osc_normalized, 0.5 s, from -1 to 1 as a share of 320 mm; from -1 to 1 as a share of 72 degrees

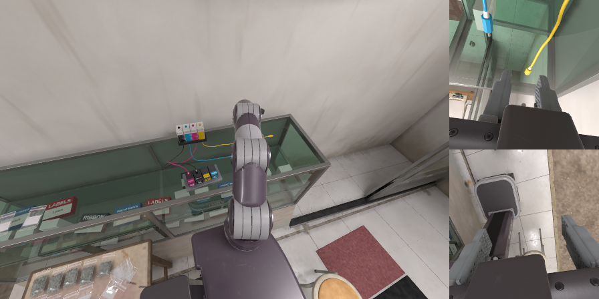R 276 -306 281, 0 0 -100, 0 -100 0, 94. L 351 687 77, 60 4 -80, -3 100 3, 33. Base. Head 74 51. Camera -38 76 788, 17 60 -78, 96 -28 0

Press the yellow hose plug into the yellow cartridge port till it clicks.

[0.001, 0.000, 0.000, 0.000, 0.000, 0.000, -1.00, 0.086, 0.036, -0.015, -0.010, -0.084, 0.018, 0.30, 0.000, 0.000, 0.000, 0.000, 0.000]
